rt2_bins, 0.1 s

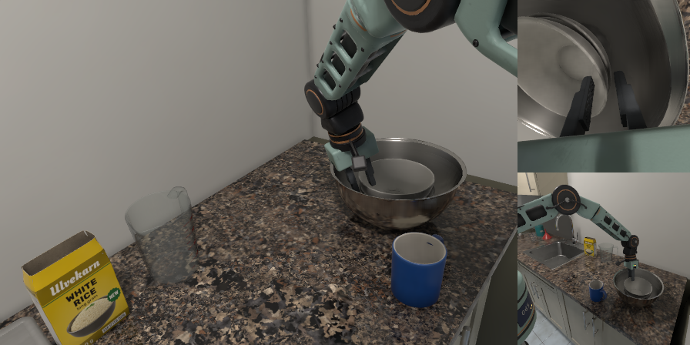R 714 104 78, 5 -29 -96, -17 94 -29, 25. Camera 32 294 520, 88 3 -48, -3 -99 -12

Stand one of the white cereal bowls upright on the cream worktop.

0 128 128 128 128 128 128 175
